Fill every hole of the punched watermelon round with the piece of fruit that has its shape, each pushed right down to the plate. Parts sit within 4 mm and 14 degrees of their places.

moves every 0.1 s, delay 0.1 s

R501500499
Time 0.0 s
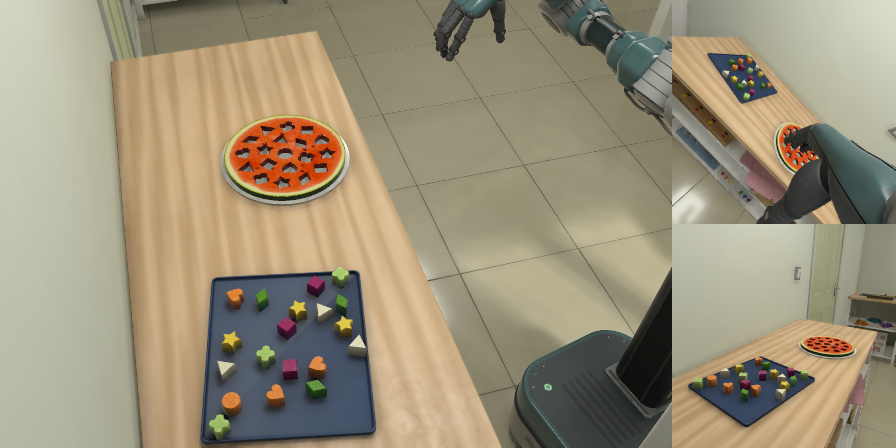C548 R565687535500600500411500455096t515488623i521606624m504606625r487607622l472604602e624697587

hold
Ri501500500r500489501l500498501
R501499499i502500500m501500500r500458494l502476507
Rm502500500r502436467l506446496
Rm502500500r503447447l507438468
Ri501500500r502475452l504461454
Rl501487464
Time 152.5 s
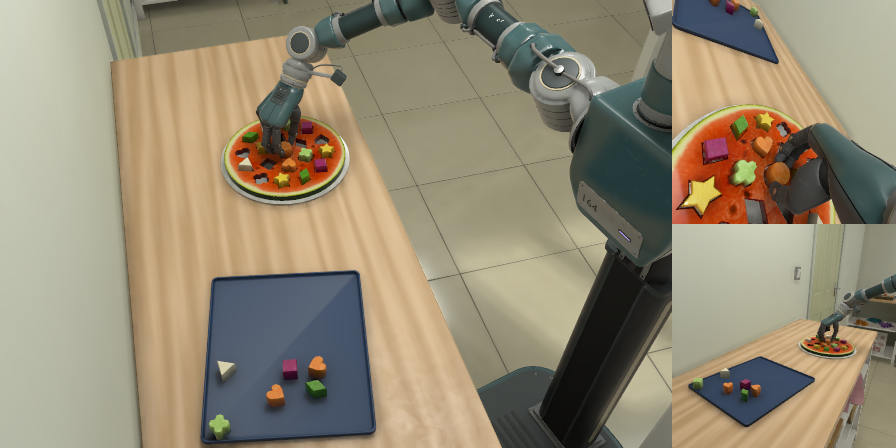C548 R472757541500600500438501422024t515527624i524565625m506566625r490542556l478542551e556669553

R501507499
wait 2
R501503499t500505499i500498500m500498500
R501502499t500499500i500499500m500499500
R501501499i500501500m500501500
R501500499t500498500i500502500m500502500
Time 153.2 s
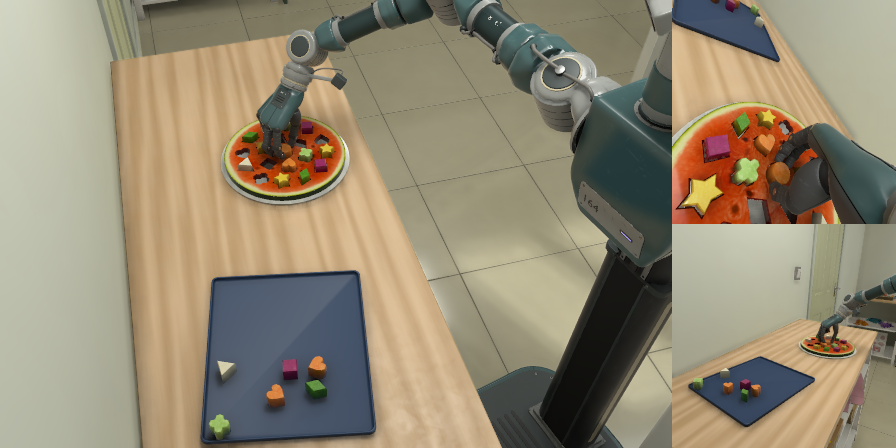C548 R472758541500600500438500422025t515526624i524566625m506566625r490542556l478542551e555669553

Rt500498500i500503500m500503500
R502497499
R502492499m500501500
R502485497i500501500r500499502l500499501
R503478488m500501500r500499504l500499504
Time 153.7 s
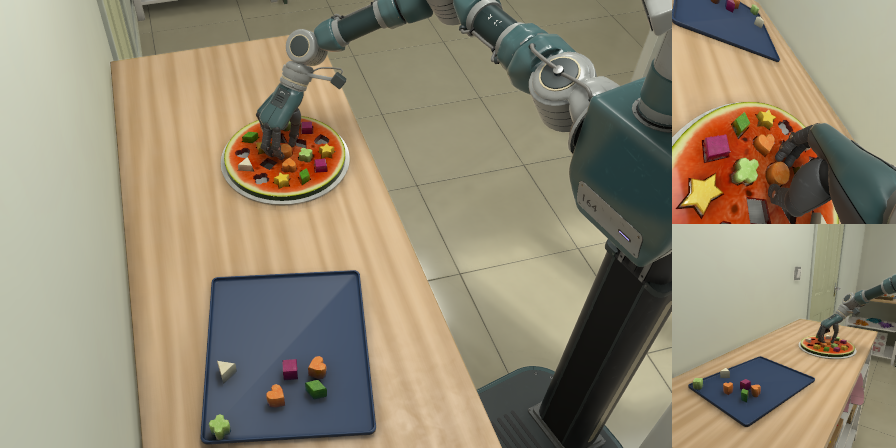C548 R472757541500600501438501421030t515524624i524569625m506569625r490542556l478542551e557668553

R505474477i499501500l500499503
R507478462i499501500r500499506l501499505e511495505
R508486451500501500500m500501501e508497503
R508493445500502500500i500501500r500500504l500500503e503499501
R509497445500503500500r500500502l500500502
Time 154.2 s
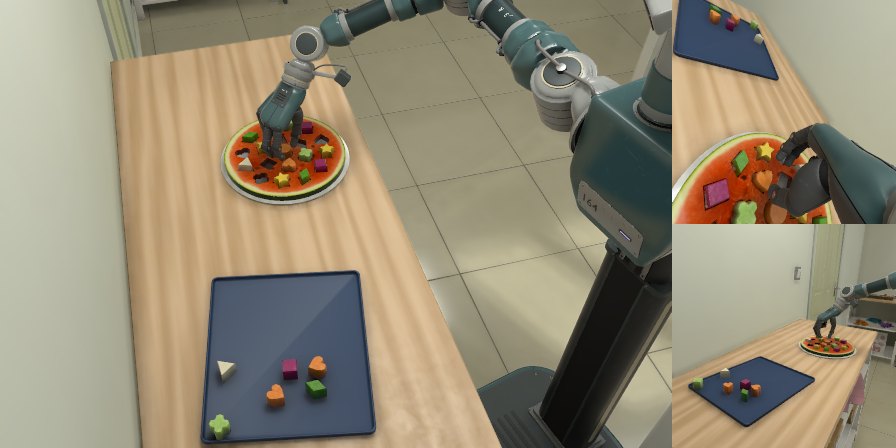C548 R474747523500600501437500422032t515523624i523570625m506570625r490540563l478540557e562665556

R509498444r500500502
R509499444499502500500r500500502l501500501
R509500444500502500500l501500501
R509500445500503500500
R509500445l500499501
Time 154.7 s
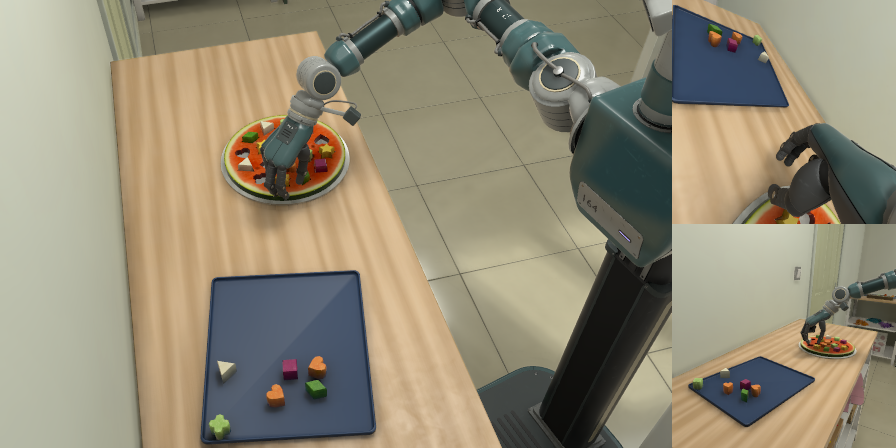C548 R479746494500600500435500424032t515523624i524570625m506571626r490540566l479540559e557666553

R508500445500502500500
R508500445500503500500
R509500444500503500500
R509499444500503500500
R509499445e472516480
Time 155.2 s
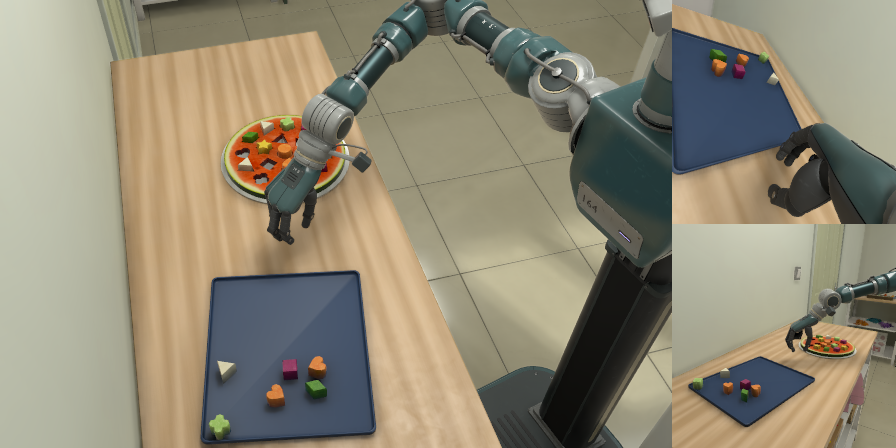C548 R483746464500600500432500427032t515523624i524570625m506571626r490540566l478539560e544676546

R509500445499502501500e471517475
R508499445499502501500
R509501445500503500500
R509499445
R509500445500502500500
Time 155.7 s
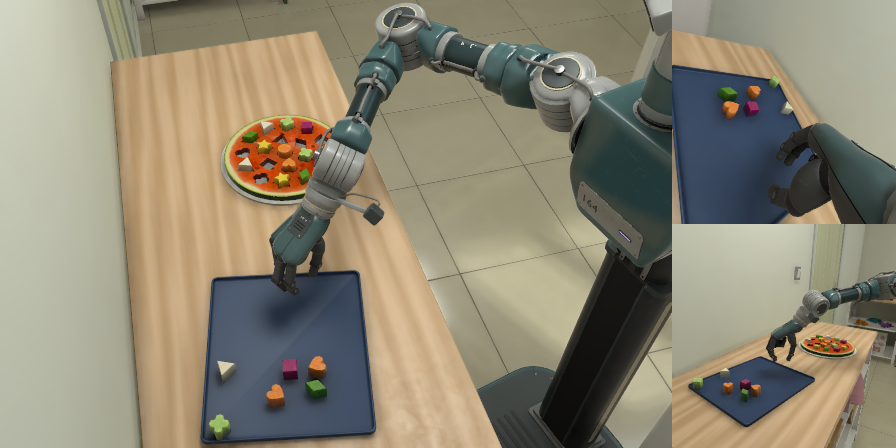C548 R487746435500600499429499430032t515523624i524570625m506571626r490540566l478539560e528686529

R509500445500502500500
R509501445500502501500e476515454
R509502446500502501500
R508504451
R507506458499501500500
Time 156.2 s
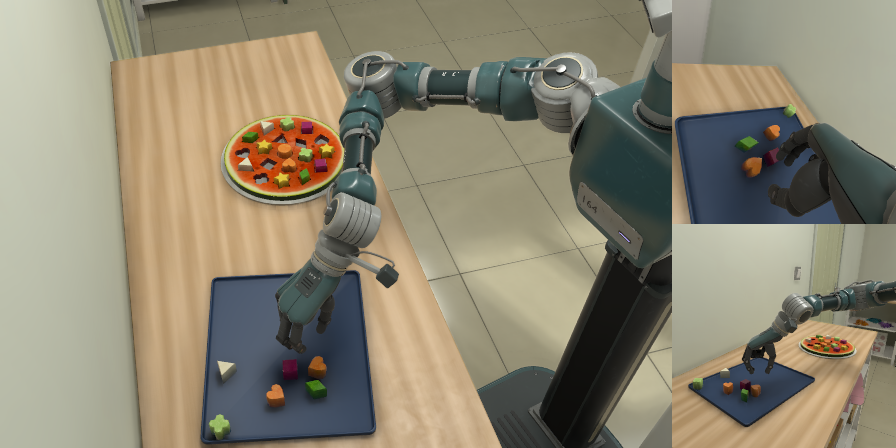C548 R492747406500600499426499432032t515523624i524570625m506571626r490540566l478539560e517695505

R505508471
R504509484
R503506494
hold
hold
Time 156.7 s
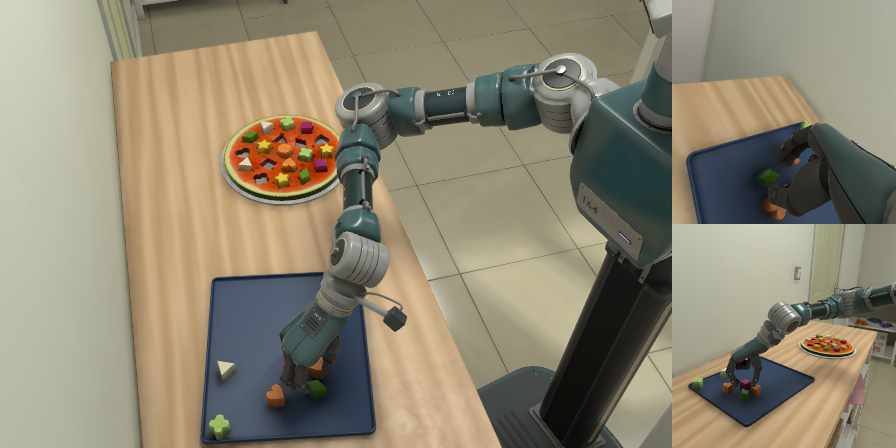C548 R493751395500600499426499433032t515523624i524570625m506571626r490540566l478539560e516699497

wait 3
R501500500
hold
R502500500
hold
hold
R501503500501501500500
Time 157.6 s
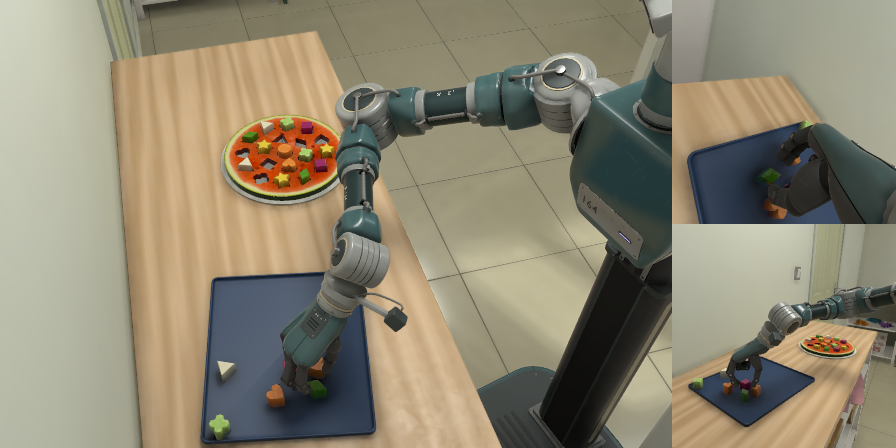C548 R494751395500600499426499433032t515523624i524570625m506571626r490540566l478539560e516699497

R501507500
R501511500
R501512500
R501511500500501501500
R501509499
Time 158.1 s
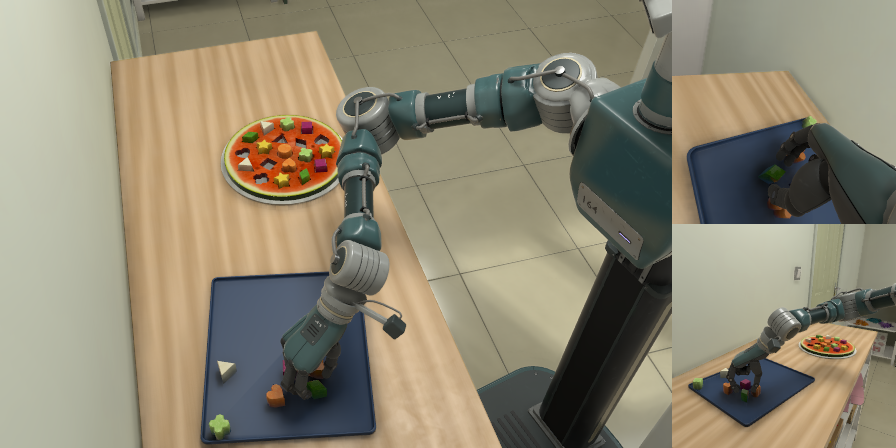C548 R493756395500600499425499434032t515523624i524570625m506571626r490540566l478539560e516702496

R501504499500500500500
hold
R501499500
hold
Rt500502500i500498500m500497500
Rt500505500i500495500m500494500
hold
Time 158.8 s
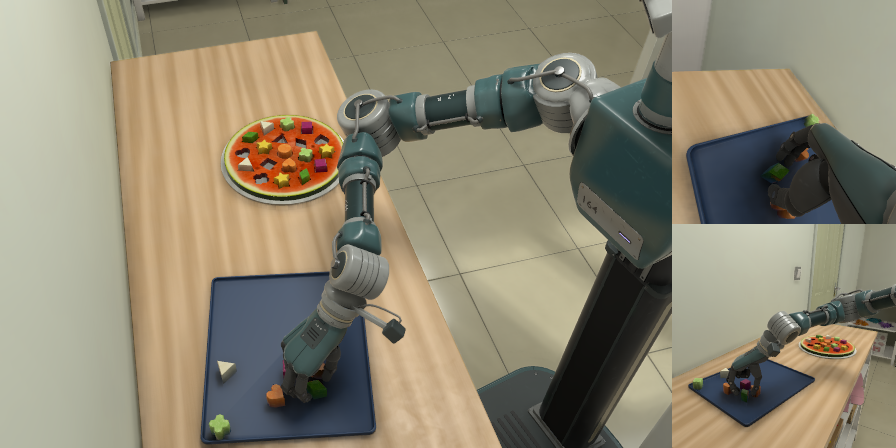C548 R493757395500600499425499434030t515524624i524570625m506569626r490540566l478539560e517702496

Rt500504500i500495500m500494500
Rt500504500i500495500m500494500
Rt500504500i500495500m500494500
Ri500495500m500494499
Rt500501500i500499500m500498499
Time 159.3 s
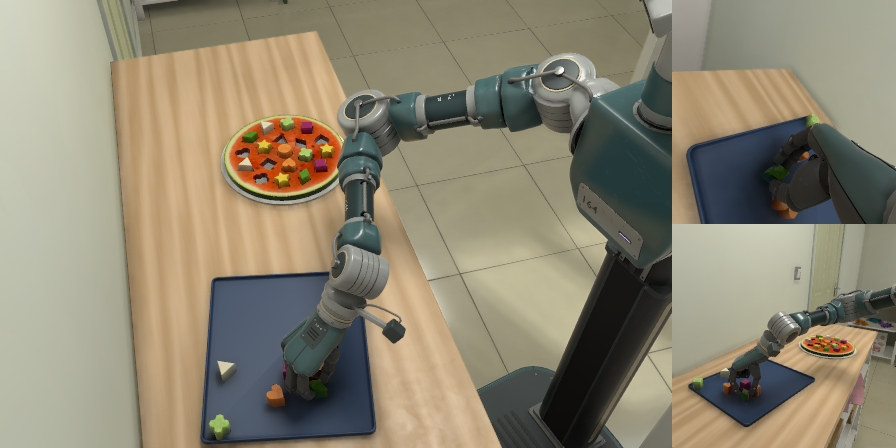C548 R493757395500600499425499434018t515529625i524562626m506561626r490540566l478539560e517702496

Rt500506498i500498499m500497498r500500499l501500499
Rt500510497i499497499m499496498r500500497l501500497
Rt501513496i499496498m499494497
Rt501511497r500500497
Rt501511497i499494498r500500497l501501497
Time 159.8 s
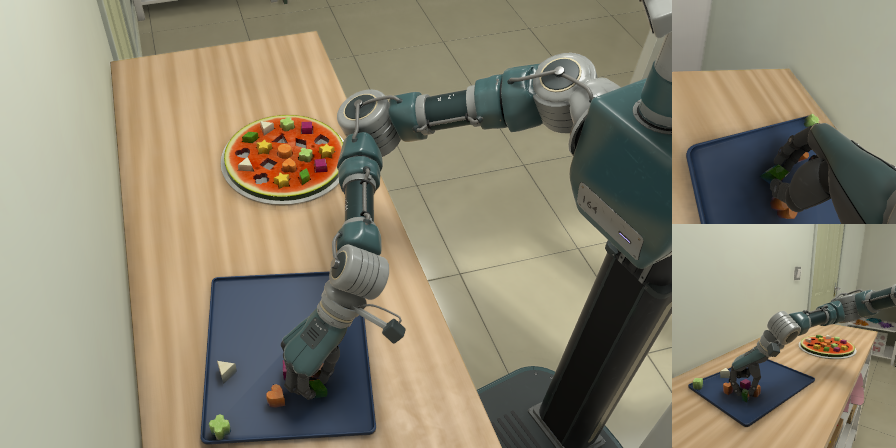C548 R493757395500600499425499434015t515531624i523562625m506560625r490540563l479539557e517702496

Rm500494498
Rr500500497
Rr500501497l500500498
R501498499
R501493499t500511497r500501497l500500498
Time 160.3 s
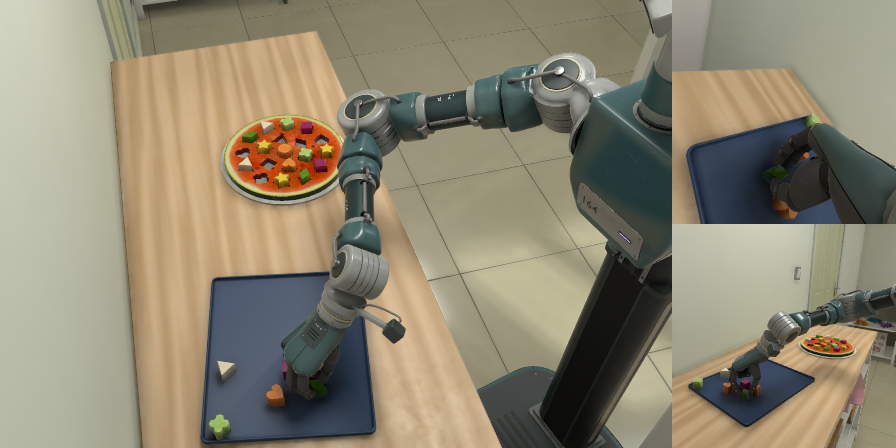C548 R493757395500600499425499434015t516531624i523561625m506560625r490541559l479540554e517702496

R501485500
R501475506e497487507
R501469514500501500500r500501499l500501499e498483515
R500473531500503500500e503482529
R499482546500505500500e510484542
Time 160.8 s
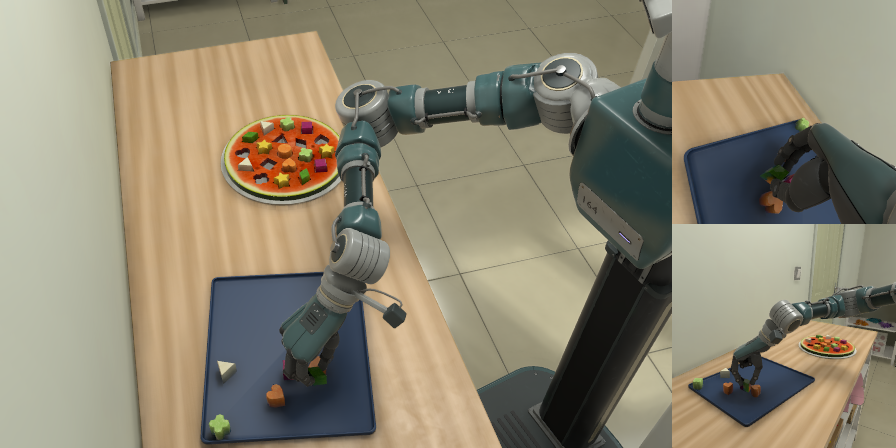C548 R493747399500600499424499435015t515531624i523561625m506560625r490542557l479540552e516696503

R498490554500506500500r499501499l500501499e516484548
R498495555500507500500
R498498554500507500500
R498499554501507500500
R498499554501507499500
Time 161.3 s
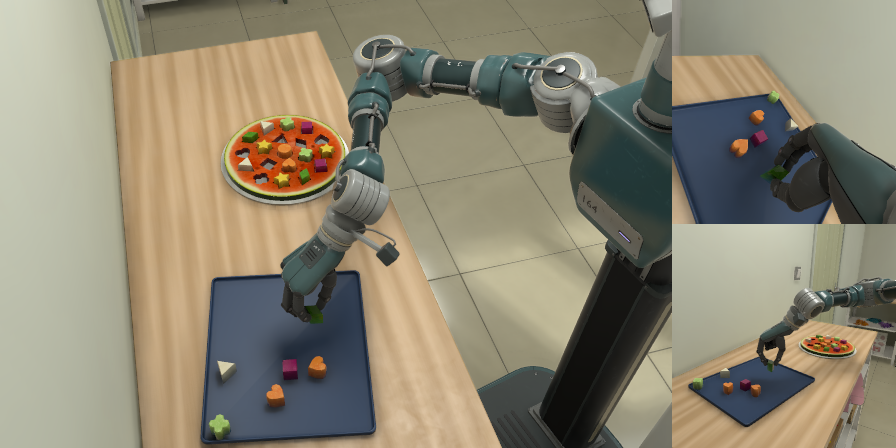C548 R491743428499600499417499444015t515531624i523561625m506560625r489543556l478542551e527687528

R498500555500507499500
R497499555500507500500
R497499555500508500500
R498499554500508500500
R498499554501507500500
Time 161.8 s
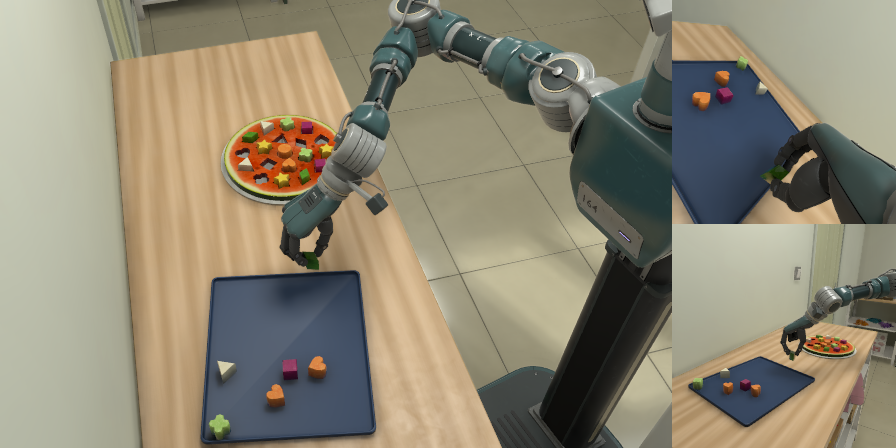C548 R489743458500600499410500456015t515531624i523561625m506560625r489543556l478542551e545675546

R498499555501507500500
R497499555500507500500
R498499555500507500500
R498499555500507500500e532480512
R498499554500507500500
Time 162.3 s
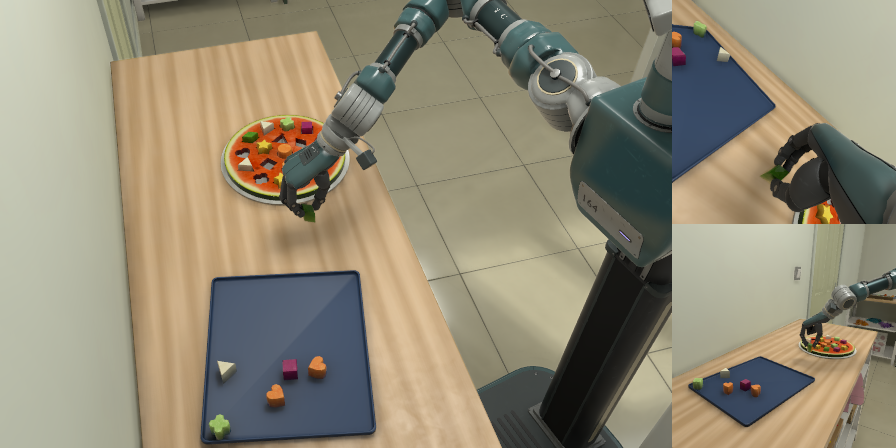C548 R487743488500600499405500468015t515531624i523561625m506560625r489543556l478542551e562662555

R497499554500508500500
R498500555501508500500
R497499554500507500500
R497499554500507500500
R497500554500507500500
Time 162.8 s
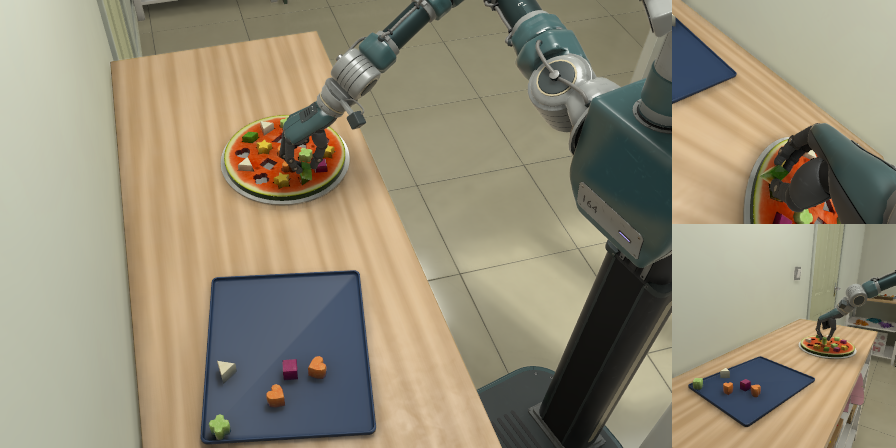C548 R484743517500600499402500481015t515531624i523561625m506560625r489543556l478542551e573653557

R498501554500507500500e506493500
R498503553501507500500e504498501
R498506547501506500500
R498510539500504500500
R499512525
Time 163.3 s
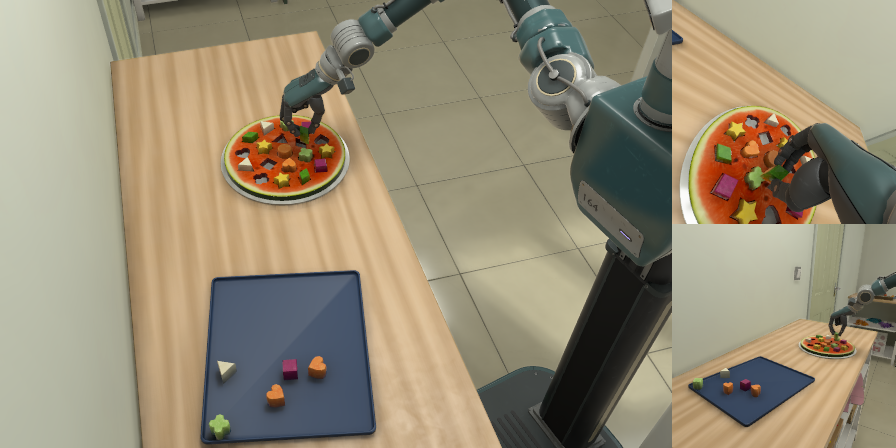C548 R482745545501600499400501493015t515531624i523561625m506560625r489543556l478542551e575651557

R500511513
R500506504
hold
hold
hold
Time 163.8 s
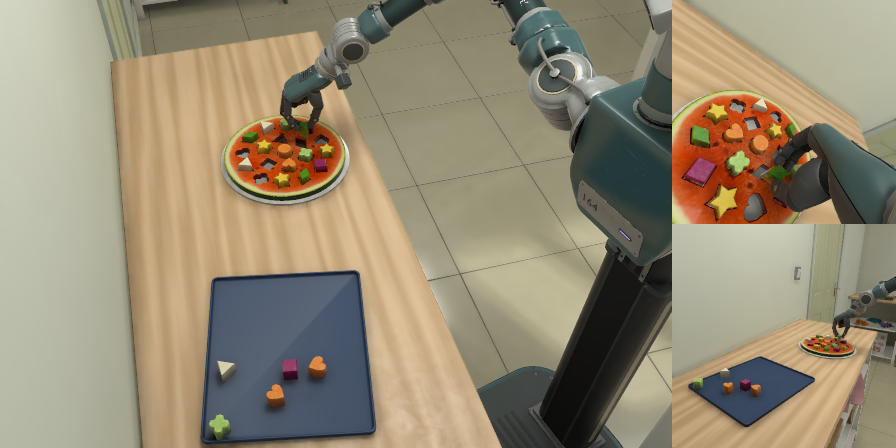C548 R482749551501600499400501494015t515531624i523561625m506560625r489543556l478542551e574653558

R501500498
hold
R501500497
R501500496
hold
hold
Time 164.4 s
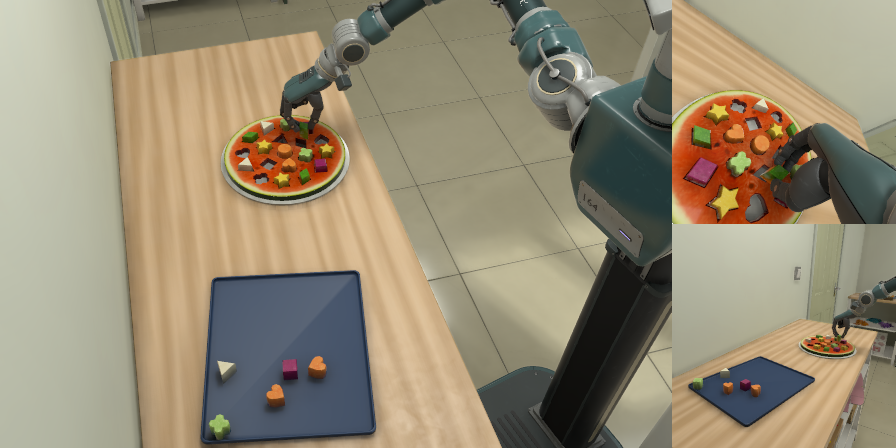C548 R482749551501600499400501494015t515531624i523561625m506560625r489543556l478542551e574653558

hold
R499499498500498500500
R497499497500495500500
R496500496501493500500
R497500496501493500500
R499502497
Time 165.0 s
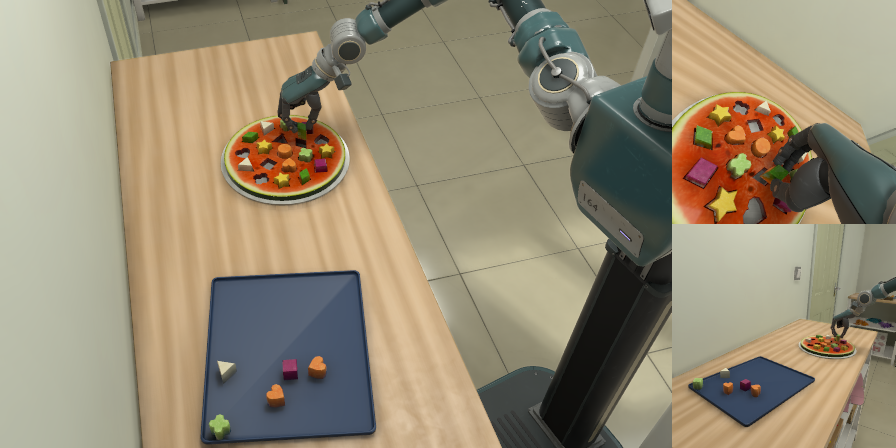C548 R480750550501600500401501487015t515531624i523561625m506560625r489543556l478542551e574656558

R500505498
R501508499
R501509499
R500509498
R501510498
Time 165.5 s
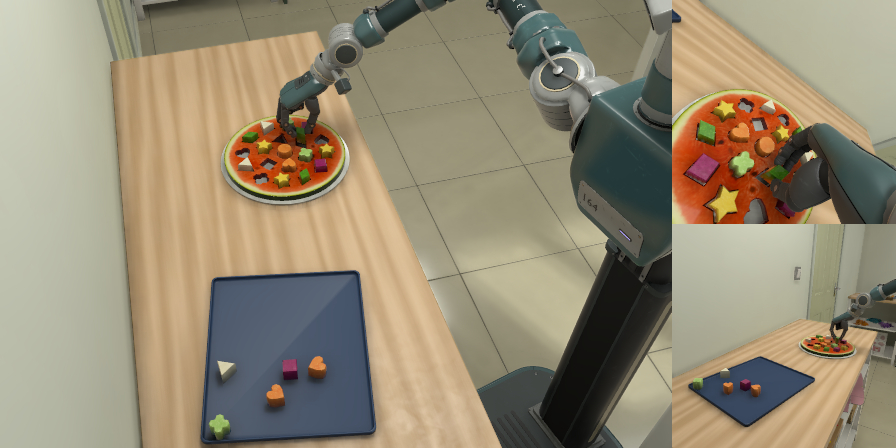C548 R480753550501600500401501485015t515531624i523561625m506560625r489543556l478542551e572658558

R501509499
R501508499
R501509498
R501508498
R501505498
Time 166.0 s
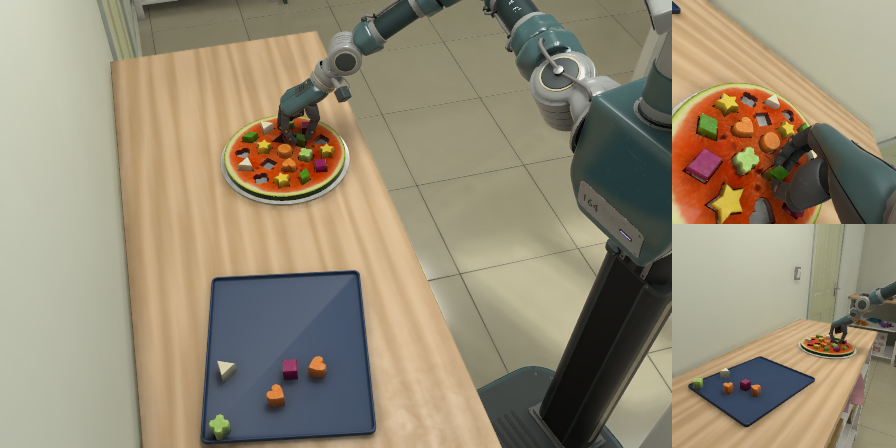C548 R480758550500600500401500485015t515531624i523561625m506560625r489543556l478542551e570660558

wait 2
R501503498t500506499i500498500m500497500
R501502498t499500500i500500501m500500501
R501501498t500499500i500501500m500501500
R502500498t500499500i500502500m500502500
Rt500498499i500503499m500503499
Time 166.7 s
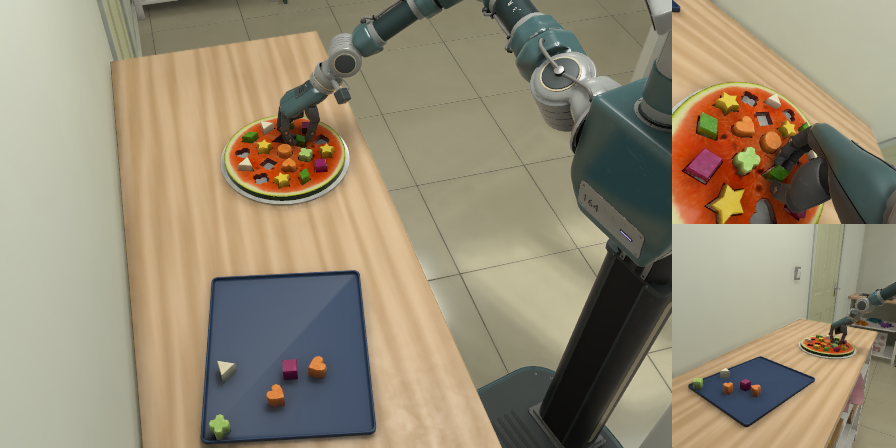C548 R479758550501600500401501485018t515528624i523562625m506561625r489543556l478542551e570660558

Rt500498500i500503500m500503500
R501499498t500492500i500508500m500512500r500500503l500499503
R501497498t500494500i500508500r500499504
R501492498i500506500m500511500r500498507l501498506
R501486496m500503500l501499503
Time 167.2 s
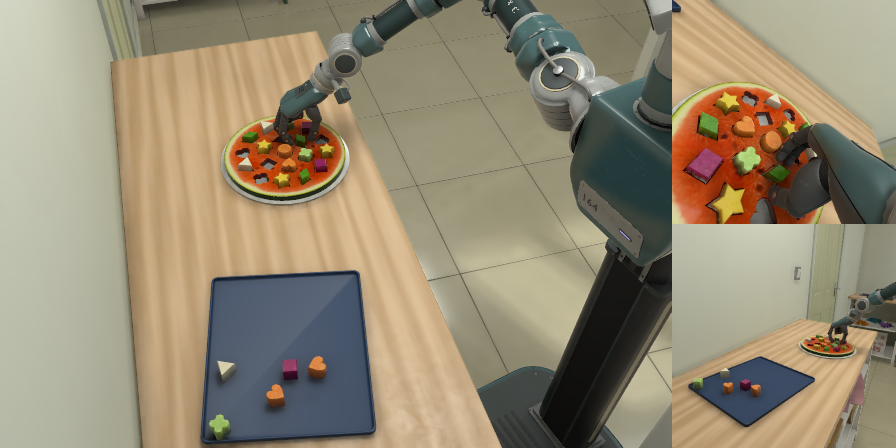C548 R480757550501600500401501485035t514522624i523571625m506573625r490541560l478540554e571659558

R502478487500498500500m500499500r500501504
R503475475500495500500i500501500r500500502l500500502
R504480462500489500500r500500502
R505489452500484500500
R505494449500482500500l501500502
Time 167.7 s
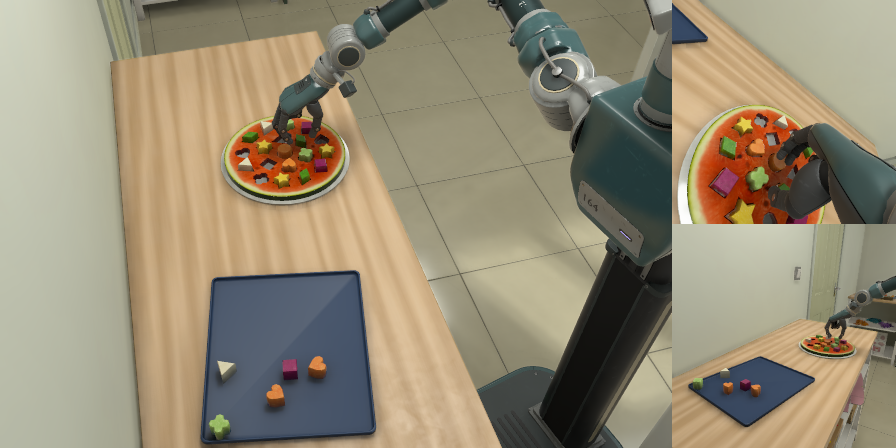C548 R481748535501600500405501470036t514521624i523572625m506572625r490541565l478540558e573656558

R505497449500481500500r500499501
R505498448500480500500
R505499448500481500500
R505500449500481500500
R506500449499481500500
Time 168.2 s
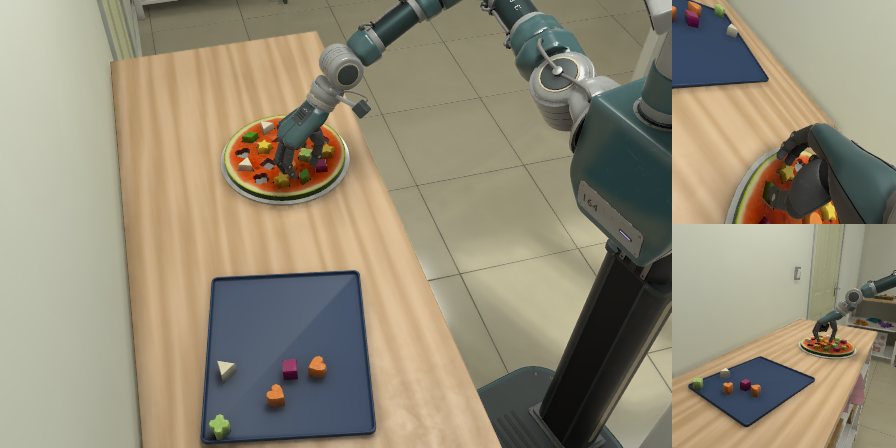C548 R484747509500600501421501439036t514521624i523572625m506572625r490540566l479540559e568660557

R506500449499481500500
R505500449500481500500
R505500449500481500500
R506499449499481500500
R506499450499481500500
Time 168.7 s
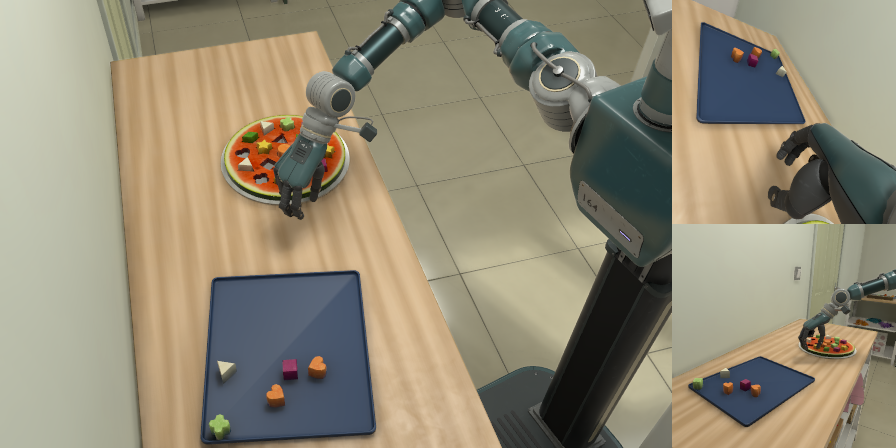C548 R486747482500600500447500415036t514521624i523572625m506572625r490540566l479540559e556667553

R506499450500481500500
R506500450500481500500
R506500450500481500500
R506500450500481500500
R506499450500481500500e469517473
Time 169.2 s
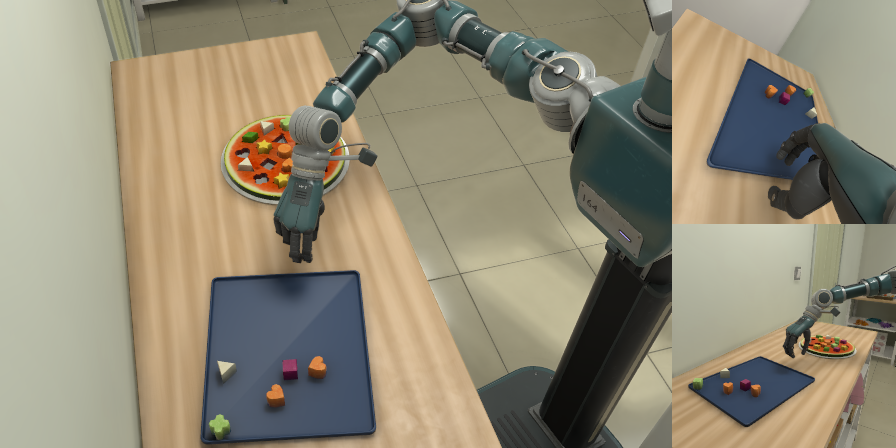C548 R489747455500600500480500402036t514521624i523572625m506572625r490540566l479540559e540678542

R506499450499481500500e469514470
R505499450499481500500
R505500450500481500500
R506500450500481501500
R506500450500481501500
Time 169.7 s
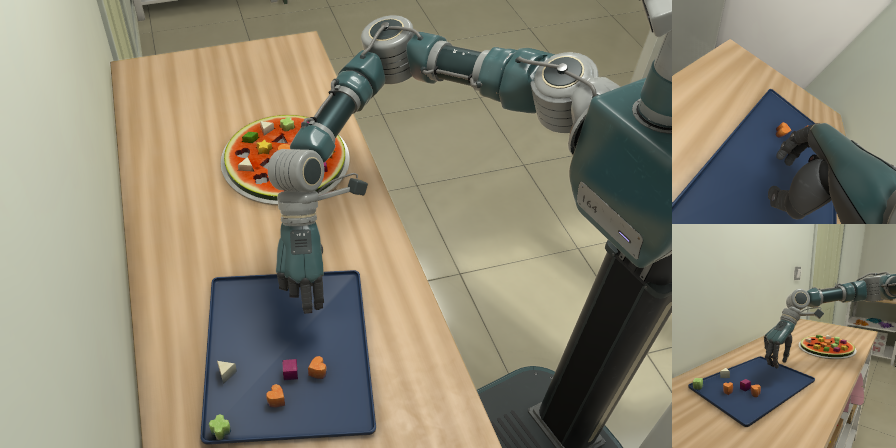C548 R491747429500600500515500401036t514521624i523572625m506572625r490540566l479540559e524686523

R506502452500482500500
R506504454499485500500
R505506459499488500500e486508462
R504508472500493500500
R502508484
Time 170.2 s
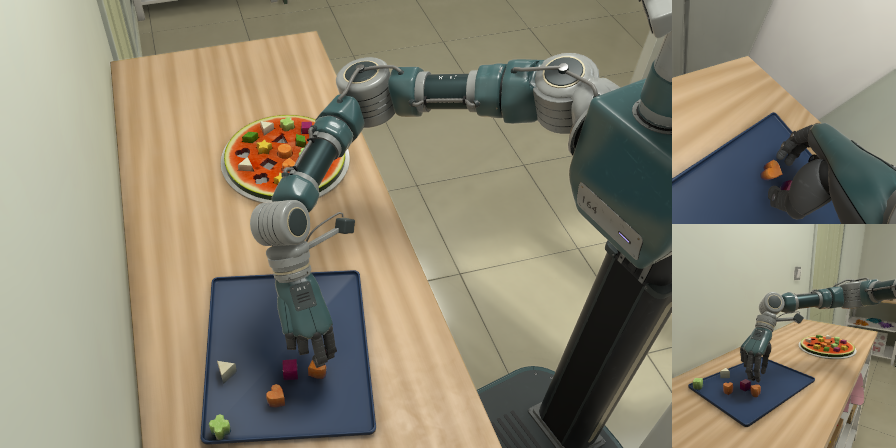C548 R493750406500600500539500408036t514521624i523572625m506572625r490540566l479540559e515691502

R502506494
hold
hold
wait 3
R502499500
R502498501
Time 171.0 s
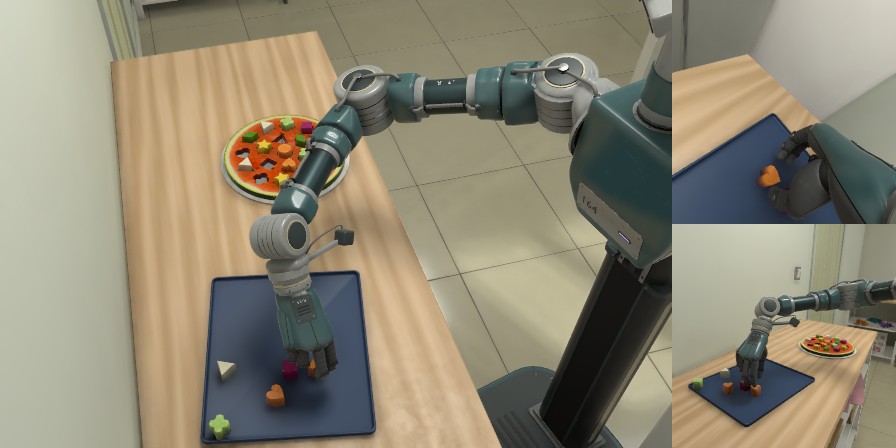C548 R494751405500600500539500408036t514521624i523572625m506572625r490540566l479540559e514692501

hold
R501499500
hold
hold
R502503499
R503507500
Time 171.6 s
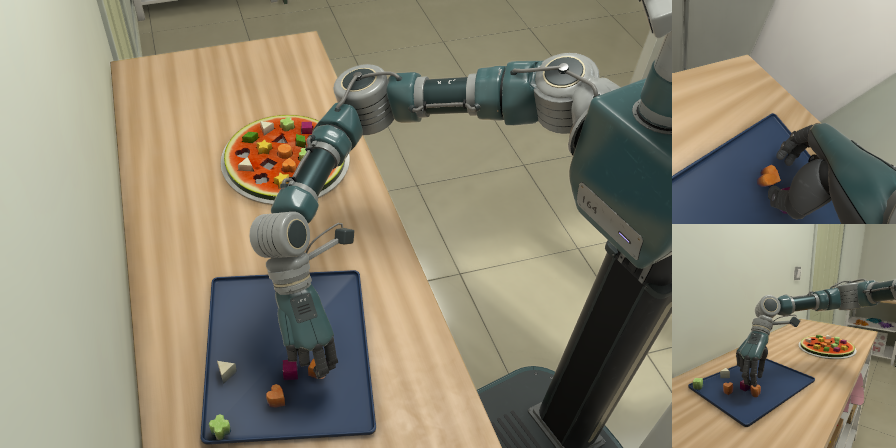C548 R494751405500600500539500408036t514521624i523572625m506572625r490540566l479540559e515692501

R503511500
R502512500
R502512499
R502509500
R501504500
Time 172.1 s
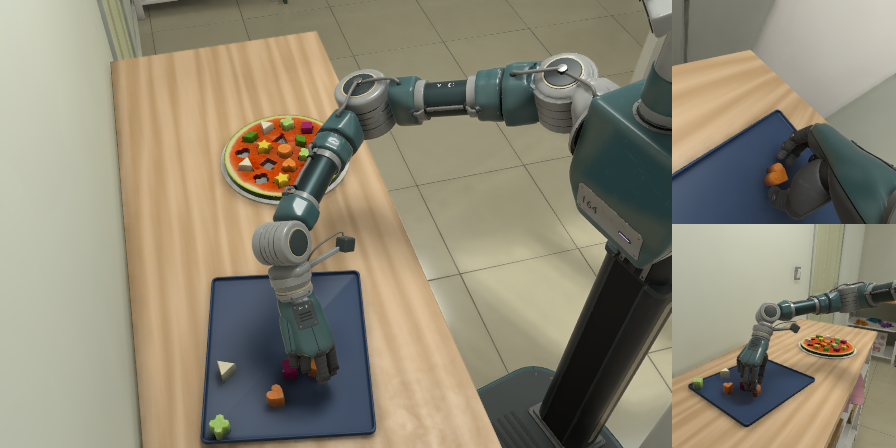C548 R494757405500600500539500408036t514521624i523572625m506572625r490540566l479540559e515695500

hold
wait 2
Rt501504500i500496500m500495500
hold
Rm500495500
Rt500503500i500496500m500495500
